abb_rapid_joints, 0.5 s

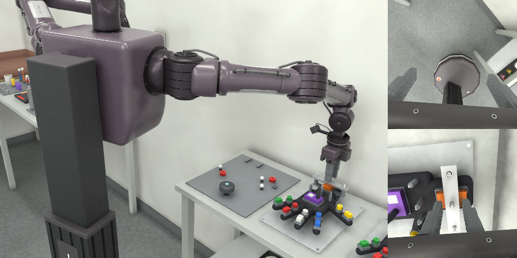R joints 87 64 -112 60 -68 11 14, 485 -553 96, 1 0 -100, 96 -27 1, 30. L joints 146 54 -139 117 -76 26 166, 424 286 315, 0 0 -100, 39 -92 0, 110. Torso joints 800. Base. Camera -679 -684 747, 79 45 -41, 50 -87 1
T_ROB_R: MoveAbsJ [87.4,64.2,-111.8,59.7,-67.7,10.7,13.7], vmax, fine, tool0;
T_ROB_R: g_MoveTo 30.3;
T_ROB_L: MoveAbsJ [146.3,53.8,-139.5,117.1,-76.1,26.5,165.7], vmax, fine, tool0;
T_ROB_L: g_MoveTo 110.0;
Set_torso [799.9];
Set_base [0.0,0.0,0.0];

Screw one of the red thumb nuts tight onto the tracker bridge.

T_ROB_R: MoveAbsJ [92.5,65.1,-111.2,74.6,-71.9,5.9,26.1], vmax, fine, tool0;
T_ROB_R: g_MoveTo 36.3;
T_ROB_L: MoveAbsJ [146.2,53.7,-139.5,117.1,-76.0,26.4,165.7], vmax, fine, tool0;
